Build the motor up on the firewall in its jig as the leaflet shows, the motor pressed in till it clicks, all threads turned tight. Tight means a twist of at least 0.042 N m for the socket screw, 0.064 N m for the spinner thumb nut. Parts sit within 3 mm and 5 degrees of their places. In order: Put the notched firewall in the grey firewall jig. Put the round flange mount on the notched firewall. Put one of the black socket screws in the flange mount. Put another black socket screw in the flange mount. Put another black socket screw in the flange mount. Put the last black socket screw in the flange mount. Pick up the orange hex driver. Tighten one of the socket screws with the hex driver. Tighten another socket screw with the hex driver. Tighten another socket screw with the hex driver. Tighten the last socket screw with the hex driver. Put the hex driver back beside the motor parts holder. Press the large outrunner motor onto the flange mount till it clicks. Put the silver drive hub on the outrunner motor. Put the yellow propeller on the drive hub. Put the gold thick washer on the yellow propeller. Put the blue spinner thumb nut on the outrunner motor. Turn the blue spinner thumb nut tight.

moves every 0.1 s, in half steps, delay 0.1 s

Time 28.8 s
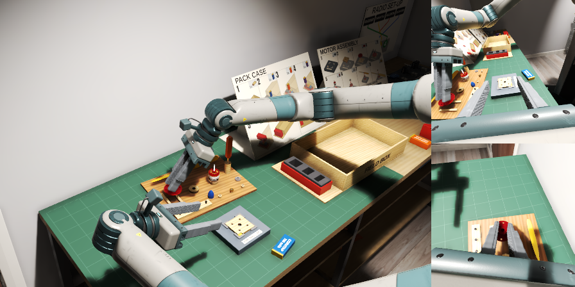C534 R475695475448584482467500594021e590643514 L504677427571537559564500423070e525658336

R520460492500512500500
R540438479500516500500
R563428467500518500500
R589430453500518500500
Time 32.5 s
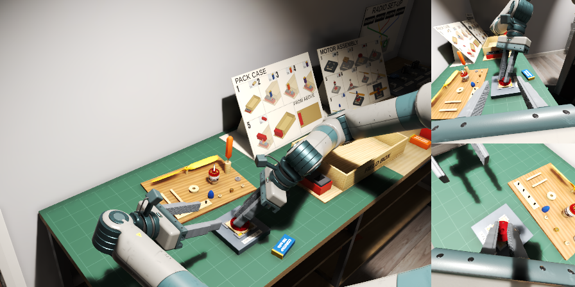C534 R523699446446584503507501600021e607661511 L504677427571537559564500423070e524658336

hold
R501500498
hold
hold
hold
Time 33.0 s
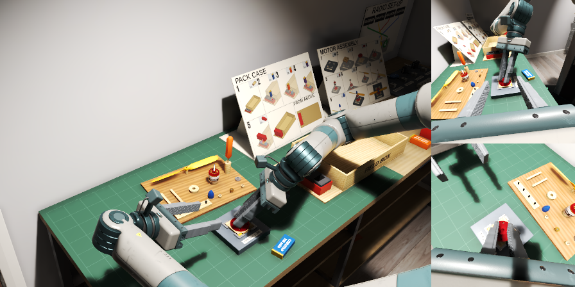C534 R523700446446584503508501600021e607661511 L504677427571537559564500423070e524658336

R501498498500500500515
hold
hold
hold
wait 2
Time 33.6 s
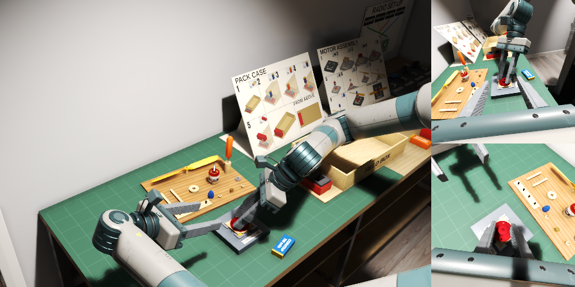C534 R523700446446584503507501600036e607661511 L504677427571537559564500423070e524658336

R503494499
R503490499
R503482499
R501474498
R501464498
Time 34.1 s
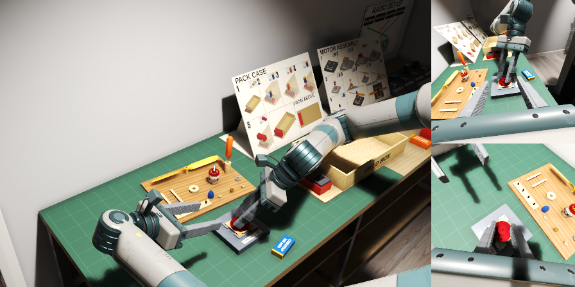C534 R523698446446584503508501600036e607660512 L504677427571537559564500423070e524658336

R500456500501502498495e474480502
R494466508500514493500e464482493
R487480520500528486495e452486482
R478496529497538479500e445482478
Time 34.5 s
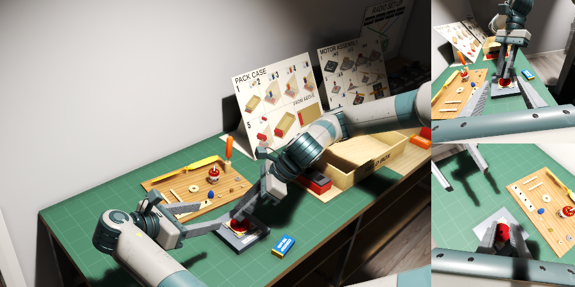C534 R522693448449586507515501599026e602658511 L504677427571537559564500423070e524658336

R472504534496544478495e439470484
R470504538494546477500e435452493
R470506538494546477495e435438500
R470504538491546477500e440438501
